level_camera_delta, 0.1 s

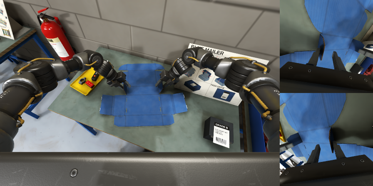R 133 676 477, -47 88 -2, 88 47 3, 42. L -91 677 470, 50 86 1, 86 -50 2, 41. Base. Head 0 58. Camera 744, 0 85 53, 100 0 0

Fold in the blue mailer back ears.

R462508499500500504493 L541506502500500500495 B500500500
